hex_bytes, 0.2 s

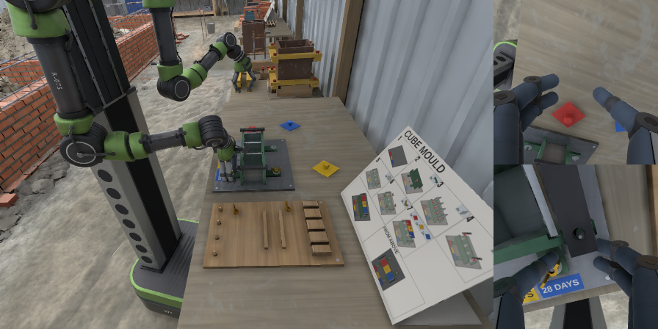R -87 604 740, 10 99 -2, -22 0 -97, 40, tips 0 -29 146, 12 28 147, -12 28 146. L -40 488 1288, 0 100 0, 97 0 25, 39, tips 0 29 145, 12 -27 147, -12 -28 147. Base. Camera 1500, -3 60 80, 100 6 0

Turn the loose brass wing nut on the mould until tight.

7858867F6800800800B40800800800800800800800800800801805803800800800B05800800800800800800800800800800800800
